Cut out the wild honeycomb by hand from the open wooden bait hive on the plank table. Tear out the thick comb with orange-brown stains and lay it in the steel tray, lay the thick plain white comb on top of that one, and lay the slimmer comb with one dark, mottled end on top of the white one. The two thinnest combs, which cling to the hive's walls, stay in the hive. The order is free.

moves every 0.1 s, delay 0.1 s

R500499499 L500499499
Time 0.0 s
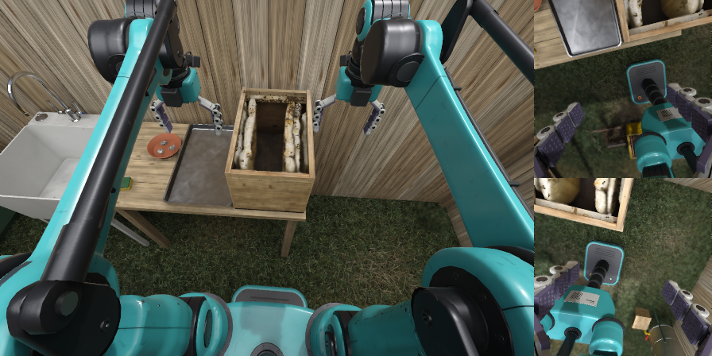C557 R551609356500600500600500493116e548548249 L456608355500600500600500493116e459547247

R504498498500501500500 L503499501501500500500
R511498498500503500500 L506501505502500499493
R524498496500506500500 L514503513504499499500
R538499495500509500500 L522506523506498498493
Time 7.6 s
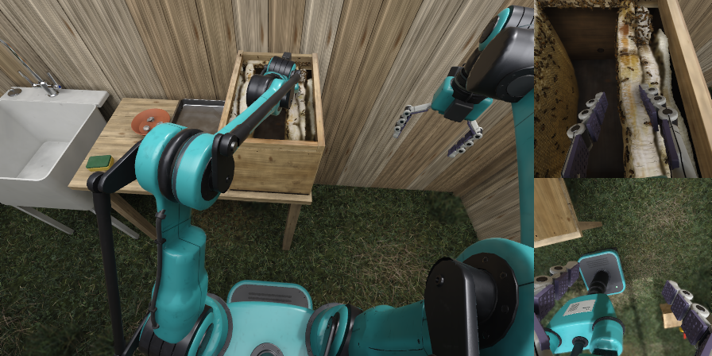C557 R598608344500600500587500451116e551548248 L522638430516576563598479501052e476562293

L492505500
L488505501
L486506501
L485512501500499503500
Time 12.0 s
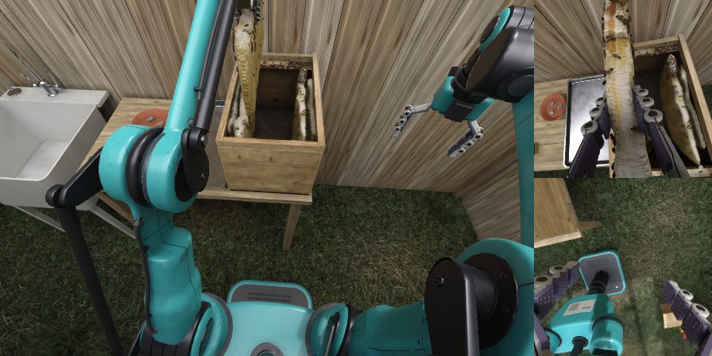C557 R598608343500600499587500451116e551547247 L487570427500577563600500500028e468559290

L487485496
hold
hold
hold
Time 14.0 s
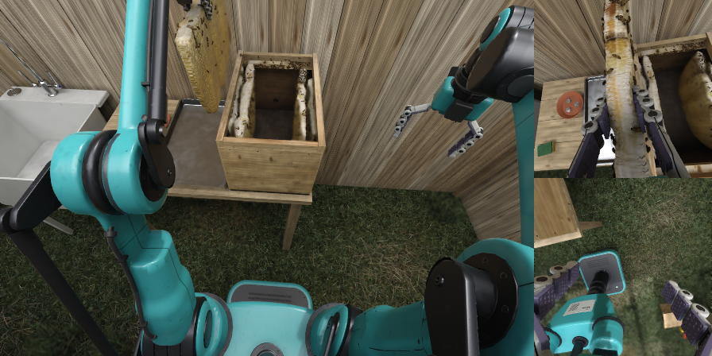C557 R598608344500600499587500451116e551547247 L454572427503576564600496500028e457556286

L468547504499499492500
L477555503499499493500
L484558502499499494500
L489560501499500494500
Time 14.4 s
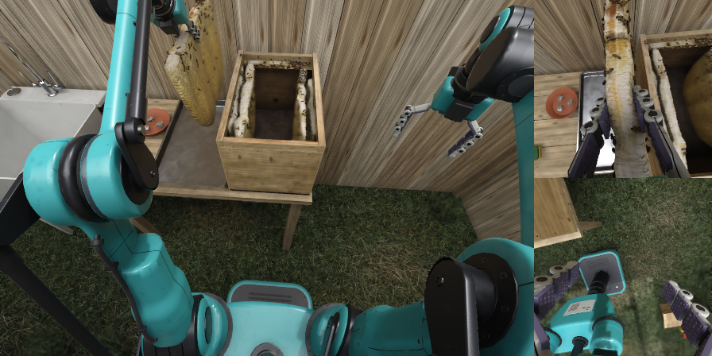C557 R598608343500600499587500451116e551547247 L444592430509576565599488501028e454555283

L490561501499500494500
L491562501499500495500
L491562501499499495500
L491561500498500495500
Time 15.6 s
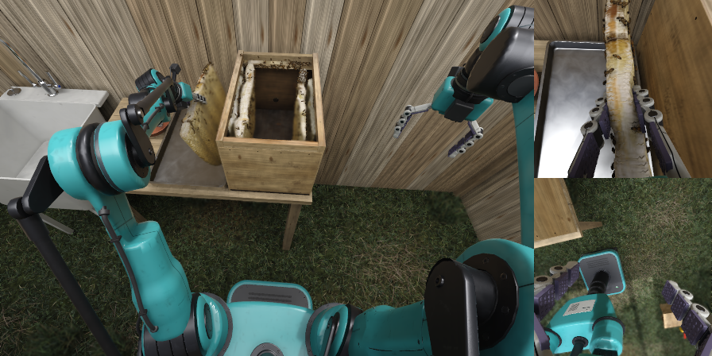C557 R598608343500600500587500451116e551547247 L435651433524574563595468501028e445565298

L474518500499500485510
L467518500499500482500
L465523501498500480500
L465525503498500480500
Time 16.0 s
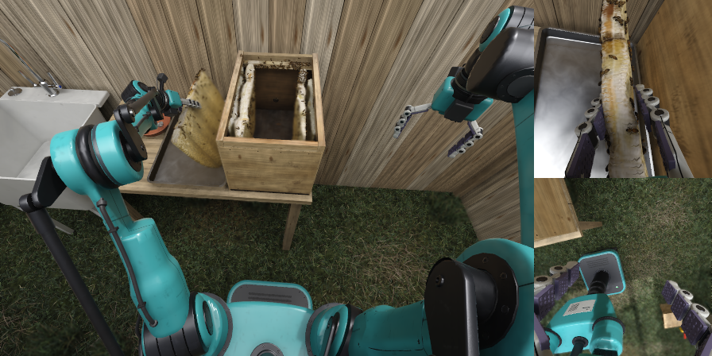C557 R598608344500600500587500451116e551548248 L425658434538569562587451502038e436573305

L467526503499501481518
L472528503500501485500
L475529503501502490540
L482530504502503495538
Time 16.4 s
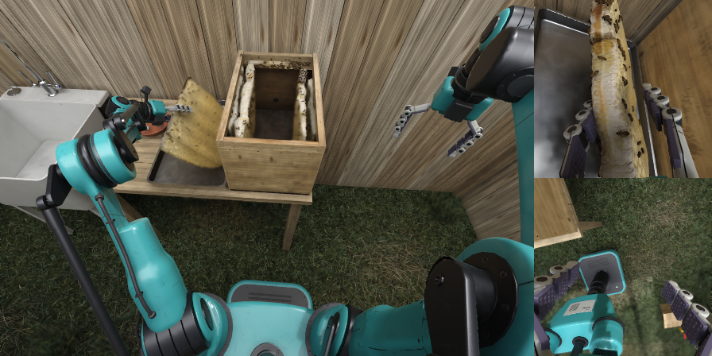C557 R599608344500600500587500451116e552547247 L414669435552560561575434501070e426586312

L485531506503504498540
L486533505503503501520
L488535505503503503505
L490536503502502504500
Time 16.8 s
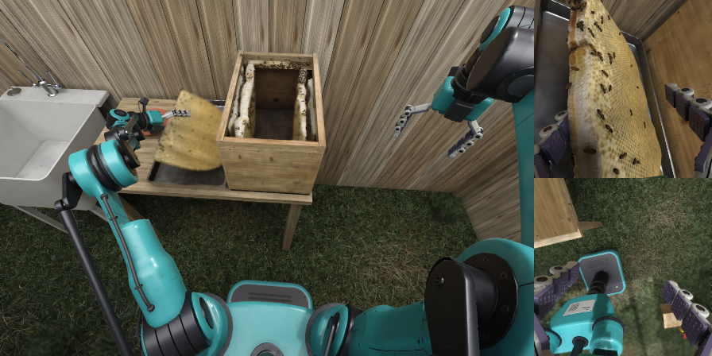C557 R598608344500600500587500452116e552547247 L409681438555557561574433496116e420599317

L491534501501501505500
L492531500500500505500
L493528499500500506500
L494525499500500506500
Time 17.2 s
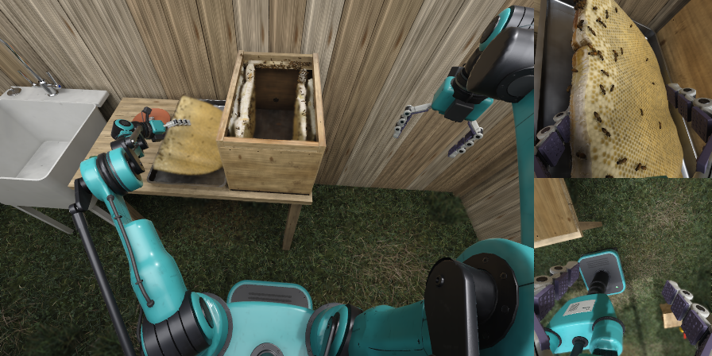C557 R599608343500600500587500451116e552547247 L406694439554559561577436494116e418608320

L495520499500500506500
L494513498500500505500
L494505497
L493496495500500503500
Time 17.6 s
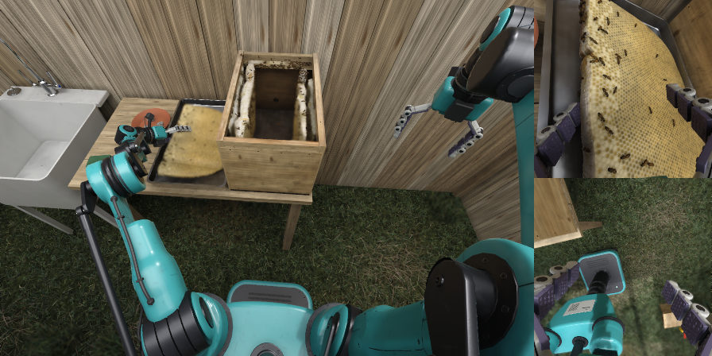C557 R599608343500600499587500451116e552547247 L403700438551561561579439494115e417612320

L493491493
L492488493500499502500
L493488494
hold
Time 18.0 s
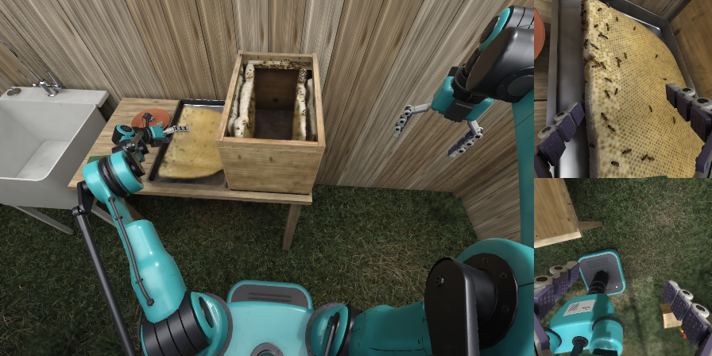C557 R598608344500600500587500452116e551547247 L401698437550562561580441494115e416609320

hold
L501498499
hold
hold
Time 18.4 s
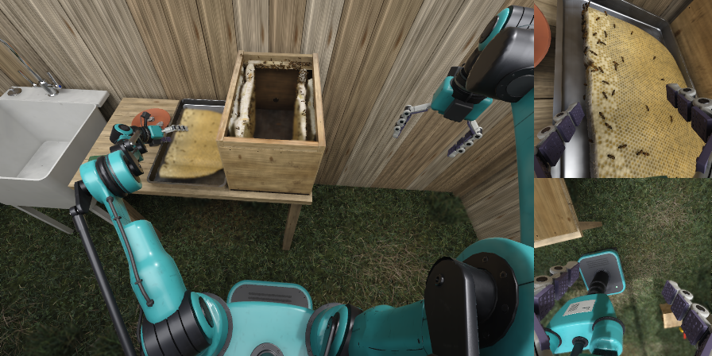C557 R598608344500600499587500451116e551548247 L401697437549562561581441494116e416608319

hold
hold
hold
L502498500
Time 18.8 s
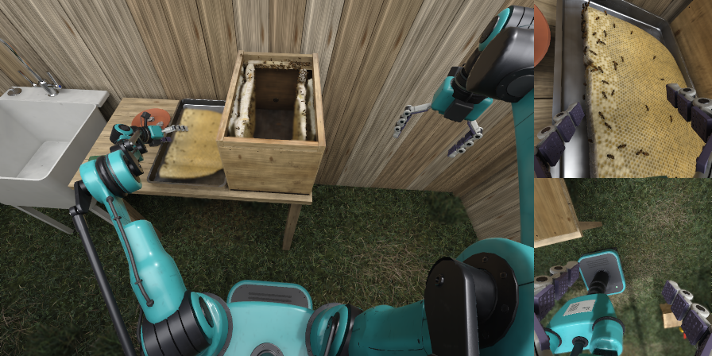C557 R598608344500600500587500451116e551548247 L401697437549562561581441494116e416608319

hold
hold
hold
L501493498
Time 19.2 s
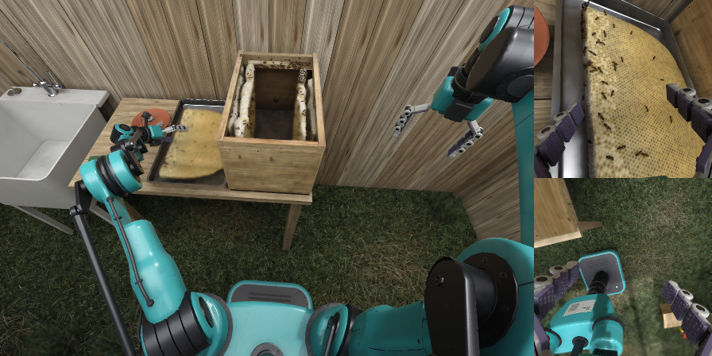C557 R598608344500600499587500451116e551548247 L401697437549562561581441494116e416608320

L503487496
L505478493
L508469490500500501494
L513459488501500503500
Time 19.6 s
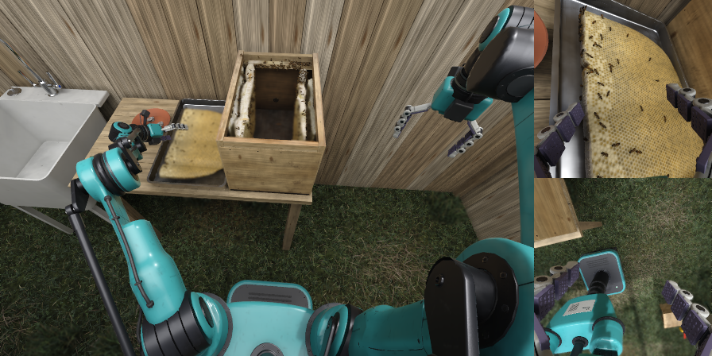C557 R598608344500600499587500451116e552548247 L402691435549562561581441495116e418602318

L519451488501500505484
L526447489501500507500
L531445491501500509490
L534444492501500511500
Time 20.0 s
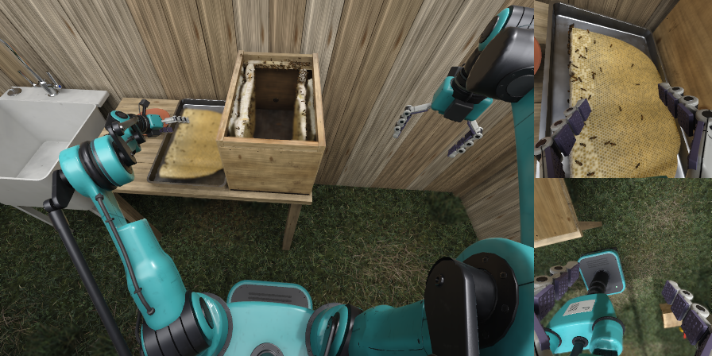C557 R598608344500600499587500451116e551548248 L410675432544565562585448494090e425585311

L536443493501501512489
L536443493501500512500
L535443493501500512489
L536444492501500512500
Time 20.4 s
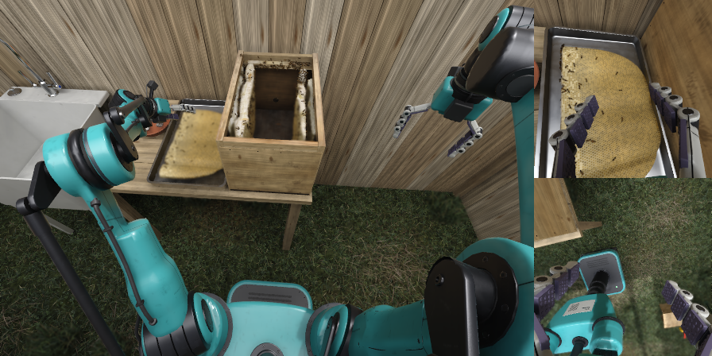C557 R598608344500600499587500451116e551548248 L421656430534571562592461494068e437569301

L536444492501500513491
L538446493502500513500
L540448495502500513497
L544454497502500512500
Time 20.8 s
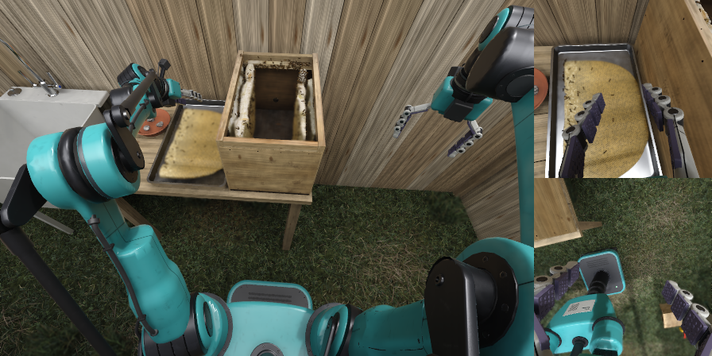C557 R598608344500600499587500451116e551548248 L434637428523575563597476493056e447559290

L549459499501500513500
L554465501501500513500
L558469502502500514500
L560476503502500514500
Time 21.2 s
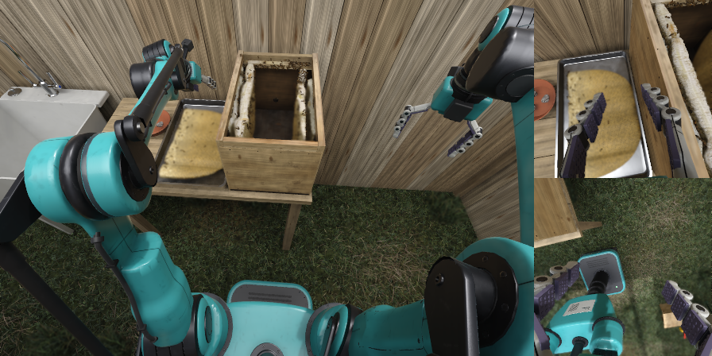C557 R598608344500600499587500451116e551548248 L452625428511577563599491493056e455555284

L560483504502501515500
L560491505502501516500
L558500505502500516500
L551509505502500514500
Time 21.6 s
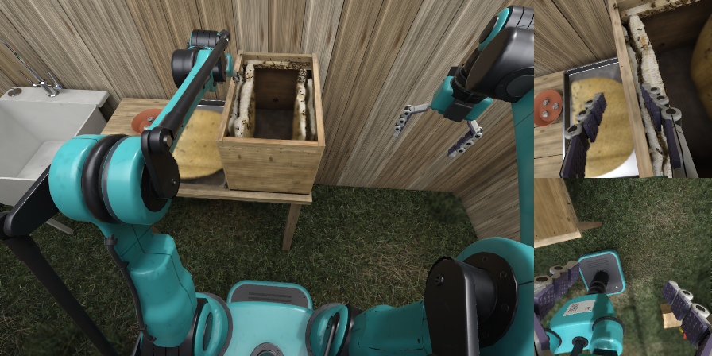C557 R598608344500600500587500451116e551548248 L470621430499577564599508493056e461555283

L542517504501500511500
L529521503501500507500
L519523502
L510519501
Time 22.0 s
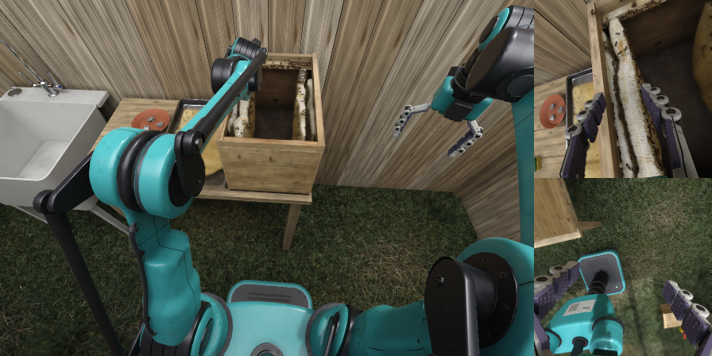C557 R598608344500600500587500451116e551548248 L484629432489575565598521493056e468558288

L506514500
hold
hold
hold
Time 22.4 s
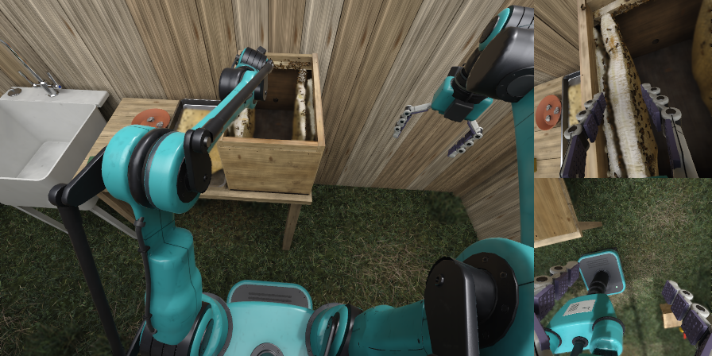C557 R598608344500600500587500451116e551548248 L486632432489575566598521493056e469559290

L499499499
hold
hold
hold
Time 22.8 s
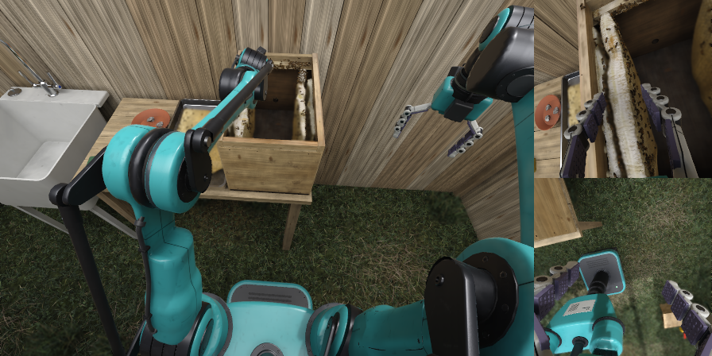C557 R598608344500600500587500451116e551548248 L486633432489575565598521493056e469559290

hold
L498499498
hold
hold
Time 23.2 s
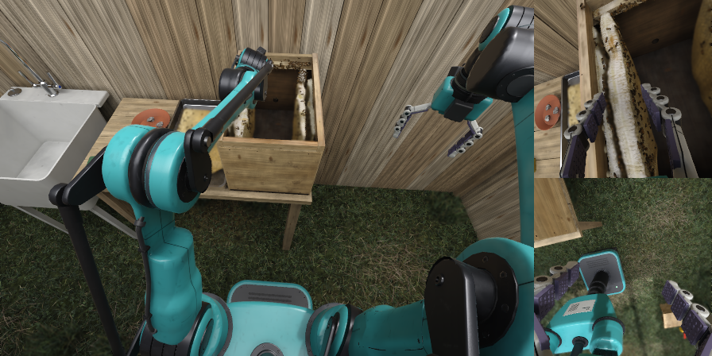C557 R598608344500600500587500451116e551548248 L486633432489575565598521493056e469559290

L498498499
hold
hold
hold
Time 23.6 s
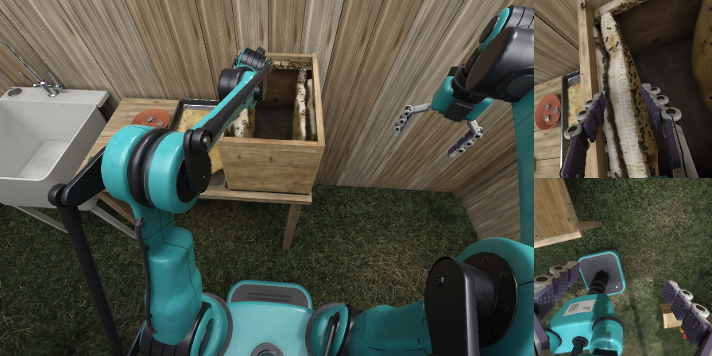C557 R598608344500600500587500451116e551548248 L486633432489575565598521493056e469559290

L499504499
L499510499
L499515499
L499516500
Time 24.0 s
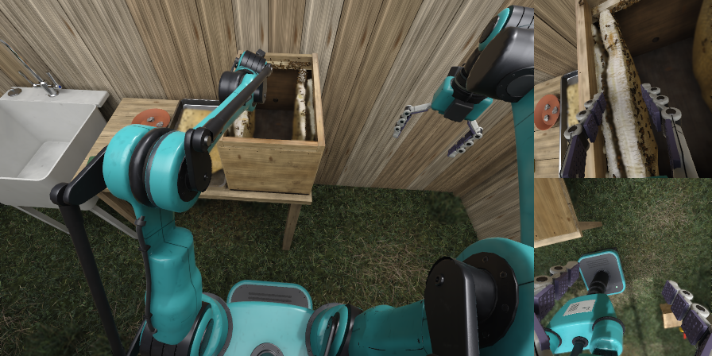C557 R598608344500600500587500451116e551548248 L486636432489575566598521493056e469559291

L499514499
L500510499
L503506498
L506504498
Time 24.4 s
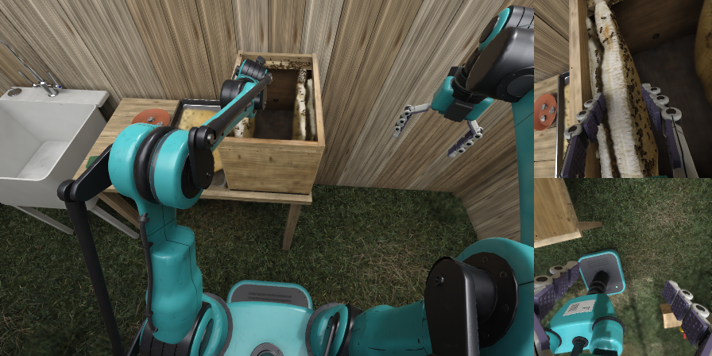C557 R598608344500600500587500451116e551548248 L486640432488574566597521493057e470560292

L509503499
L512504499
L512511499499500497500
L513518499499501495500
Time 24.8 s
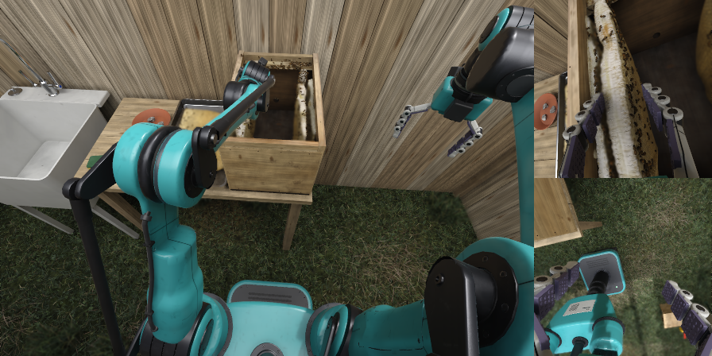C557 R598608344500600500587500451116e552548248 L489642432488575566598521493056e471561293

R501499499 L506519499499500494500
L502517498499500494500
L498511498499500495471
hold
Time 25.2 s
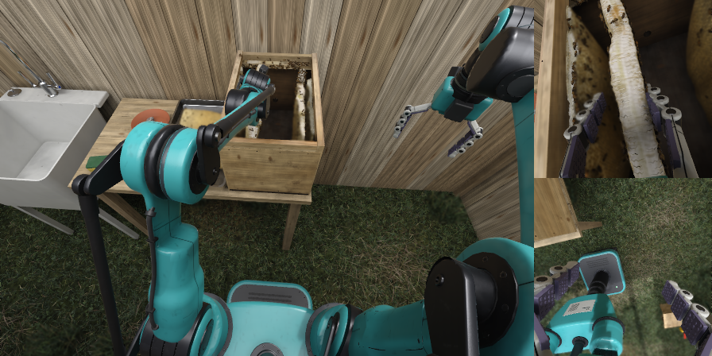C557 R598608344500600500587500452116e551548248 L490648432493576565599515493056e471562295

hold
hold
hold
L499499499
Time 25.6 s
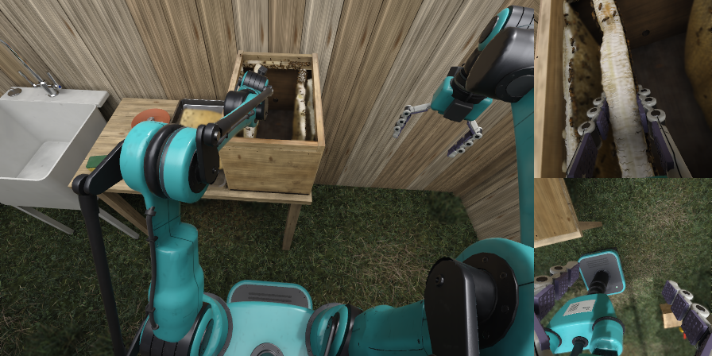C557 R598608344500600500587500452116e551548248 L490649432494576565599514493032e470562295

L499499499500500500493
hold
hold
L500496499500500499500
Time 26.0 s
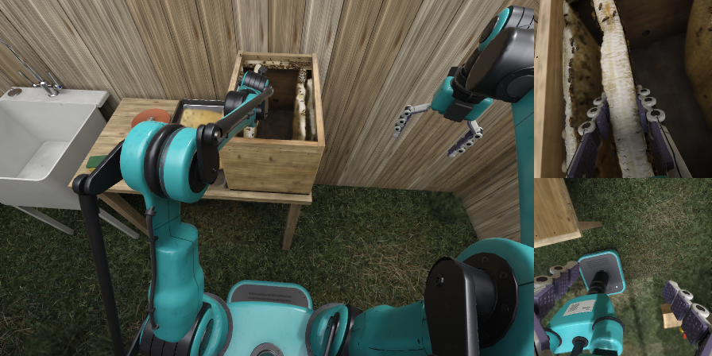C557 R598608344500600500587500451116e551548248 L490649432494576565599514493031e470562295

L501491499500500497500
L503482499500500494500
L505472499501500492500
L505459497501500492500
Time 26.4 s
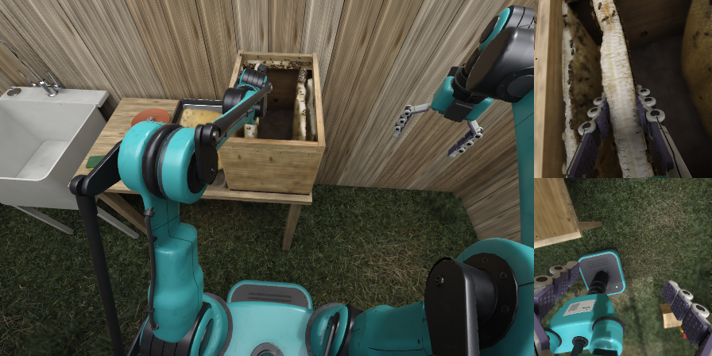C557 R598608343500600499587500451116e551547246 L491646432499577564599508493031e469561293

L505446495501500493500
L504438495501500494500
L503433496
L502431497
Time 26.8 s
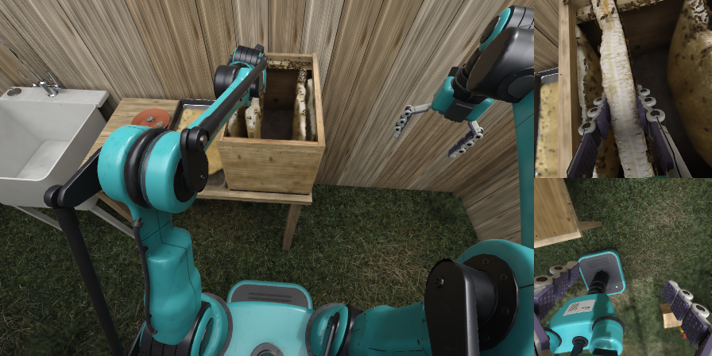C557 R598608343500600499587500451116e551547247 L493628431504578563600500493031e468558288

L501429497
L500429496
L498429495
L495430494
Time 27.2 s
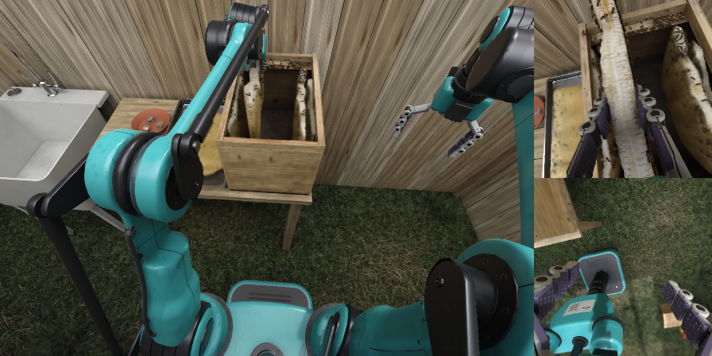C557 R598608343500600499587500451116e551547247 L493605431504578563600501493031e467556285

L492430493
L488432492
L484434491
L481440490
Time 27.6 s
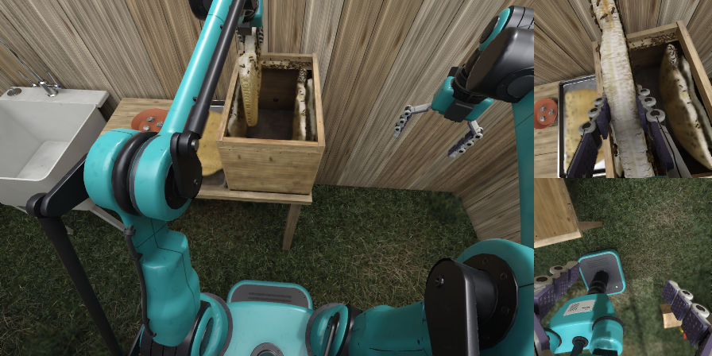C557 R598608343500600499587500451116e551547247 L490583429504578563600500493031e467557287

L480448490
L484461491
L488472493
L493483495
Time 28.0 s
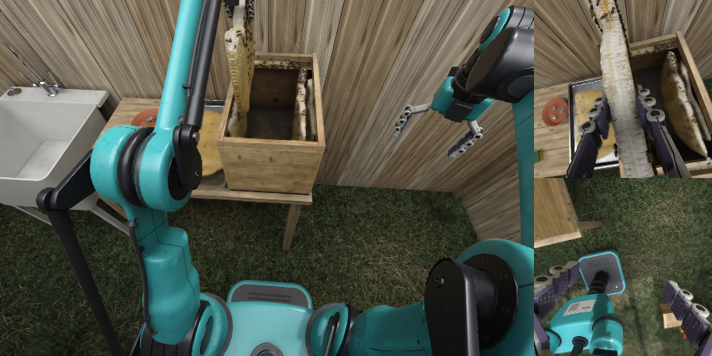C557 R598608343500600499587500451116e551547247 L484569427504578563600500493031e466559290

L497489497
L499493497
hold
hold
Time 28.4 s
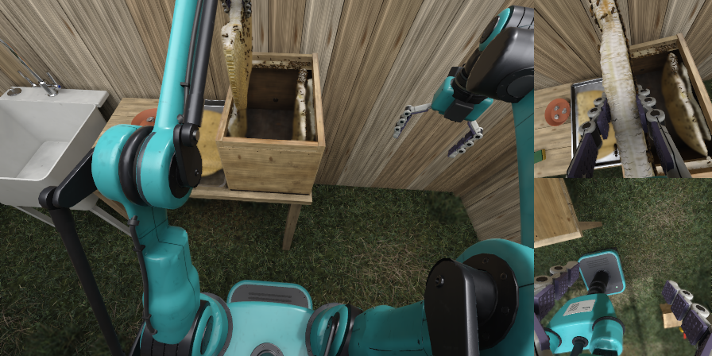C557 R598608343500600499587500451116e551547247 L484568427504577563600500493031e466559290

hold
L500494497502500499500
L500494496
hold
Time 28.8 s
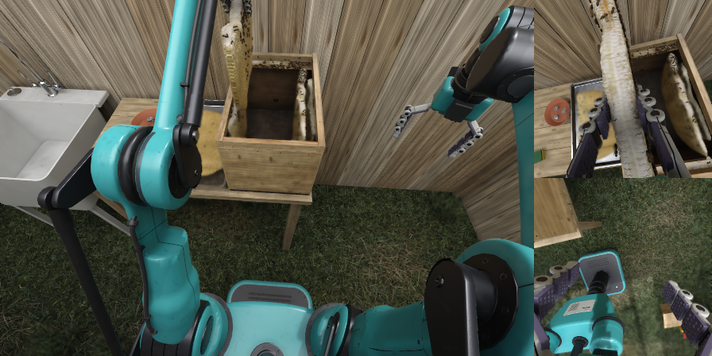C557 R598608343500600499587500451116e551547247 L484568427505577564600500493031e466558289

hold
hold
hold
L491494497
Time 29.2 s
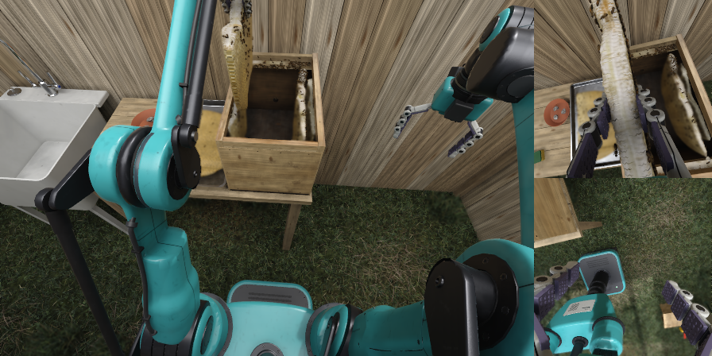C557 R598608343500600499587500451116e551547247 L484568427505577564600500493031e466558289

L480494496
L462493496
L447494497
L437496498
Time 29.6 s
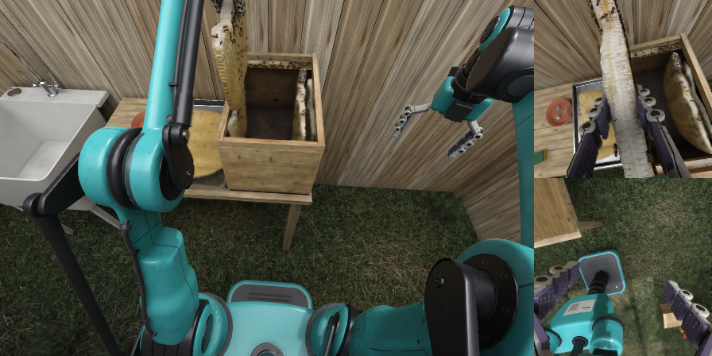C557 R598608343499600499587500451116e551547247 L473568426506577564600499492031e462557288

L435501499502499499500
L441513500501498497500
L449526502501498495500
L460540503500498493500
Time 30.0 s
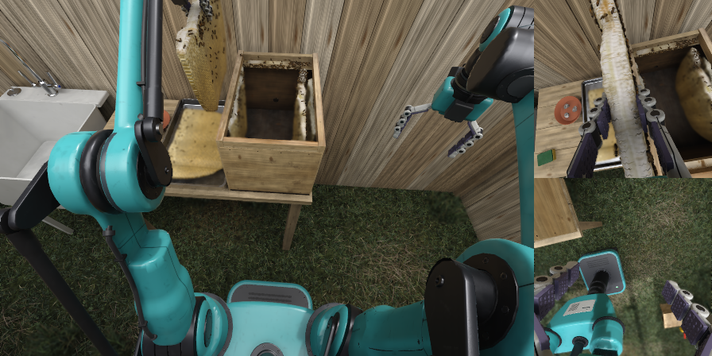C557 R598608343500600499587500451116e551547247 L455572427508576564600497492031e457557287

L469550503500499492500
L478556501500499492500
L485560499500499493500
L489562498500499494500
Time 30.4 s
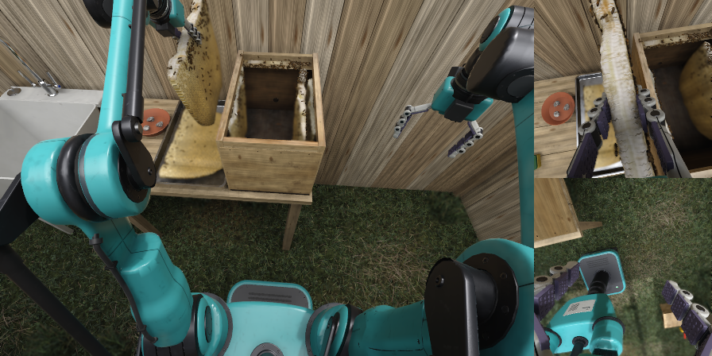C557 R598608343500600499587500451116e551547247 L444594430515576564599486493031e453555283

L491562497500500495500
L491563498500500495500
L492562498500500494500
L492559497500499494500
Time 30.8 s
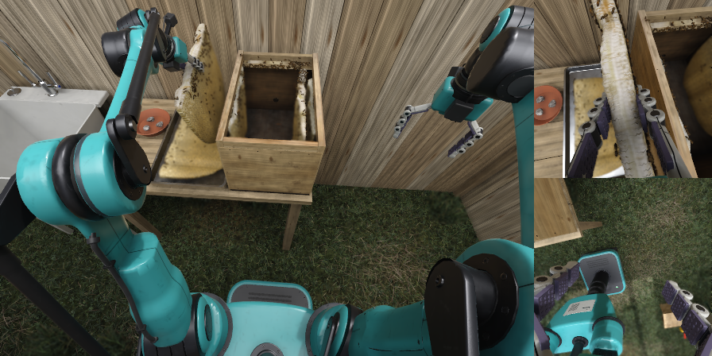C557 R598608343500600499587500451116e551547247 L441618430519575563598480493031e451556285

L492555497500500494500
L493548497500500494500
L493541497500500493500
L492534497500499492500
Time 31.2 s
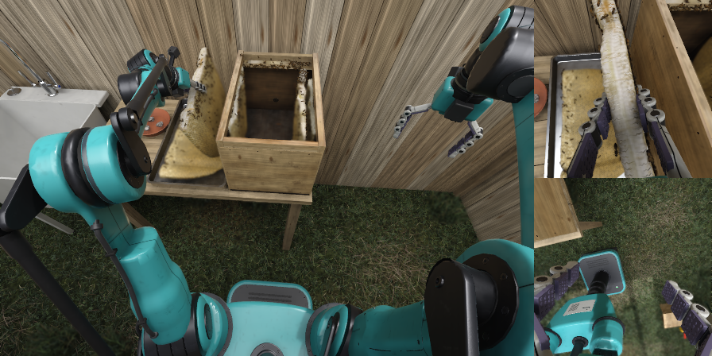C557 R598608343500600499587500451116e551547247 L438638430525574563596474493031e448560291

L490527497500499492507
L484521498500500490500
L478520499499501487510
L471520500499501483500
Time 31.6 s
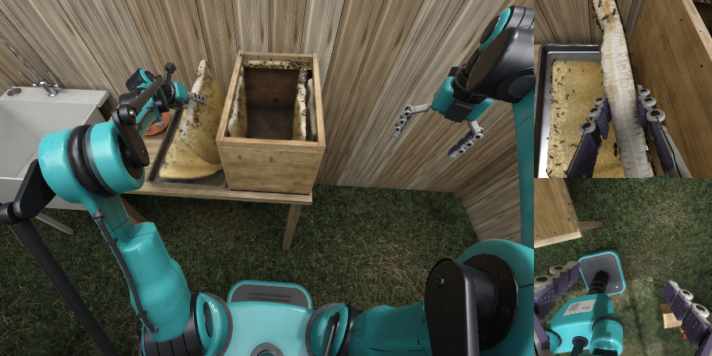C557 R598608343500600500587500451116e551547247 L433647431533571563593463494042e443564297

L467522502498500480500
L465523502498500479500
L465524501499500480504
L468525501499500482500
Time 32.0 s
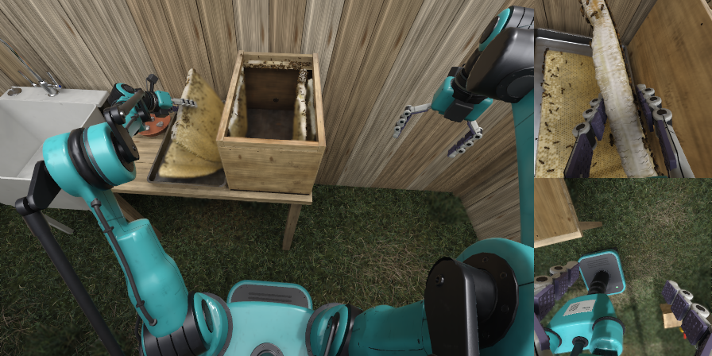C557 R598608344500600499587500451116e552547247 L422656432549562561581442495047e432575305

L470526501500500485536
L475529503500500490500
L479531504500500495540
L484533506500500499527
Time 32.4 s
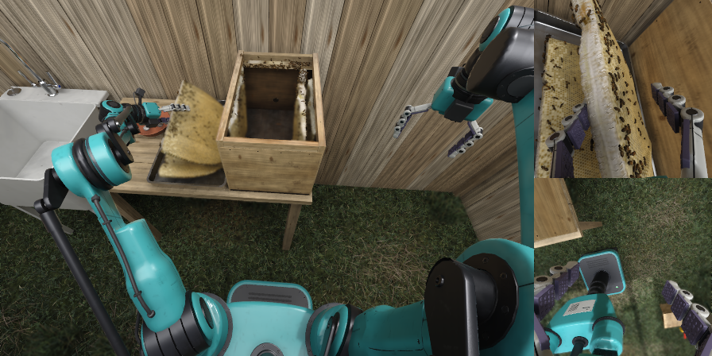C557 R598608343500600500587500451116e552547247 L412667433558555560571430495099e423588312

L486534506500500502517
L489535505
L490535503501500504500
L491533501501500505500
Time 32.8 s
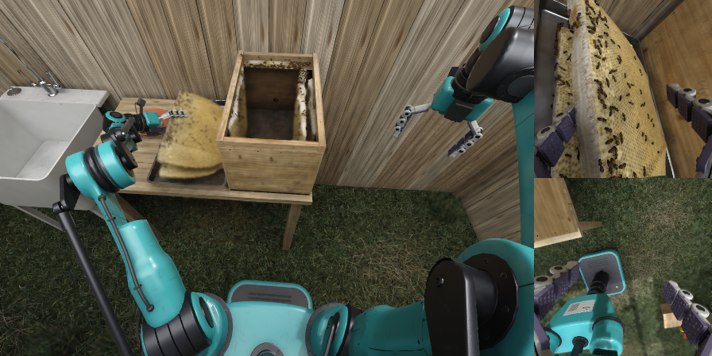C557 R598608343500600500587500452116e552547247 L408681436558555560572431495116e419599316

L491530500501500505500
L492525499500500506500
L492520499500500506500
L493512498500500506500
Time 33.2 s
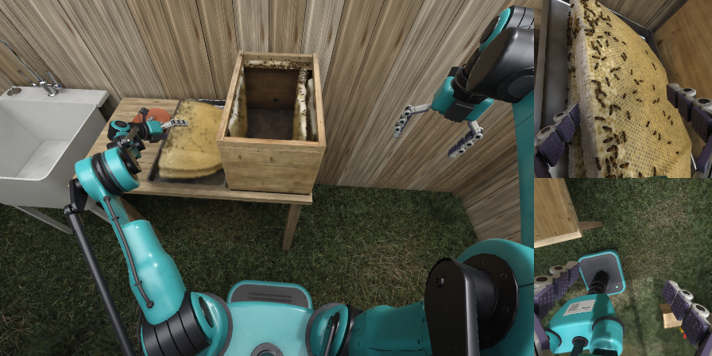C557 R599608343500600500587500451116e552547247 L404691436555558560575434494116e417605318

L492506497501500505500
L492497495500500504500
L492491493
L493489494
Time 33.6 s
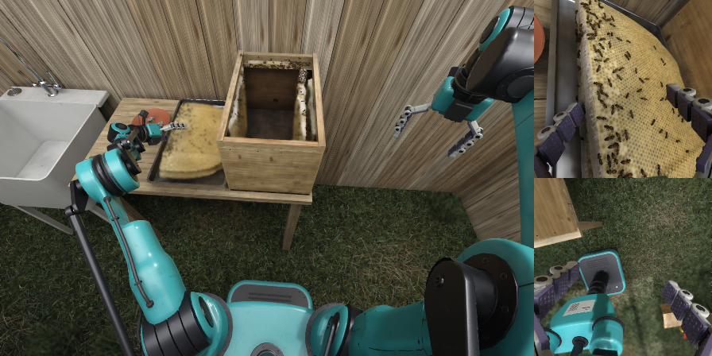C557 R598608344500600500587500451116e551548247 L401692435552560561578438494116e416605318

L495490495
hold
hold
hold
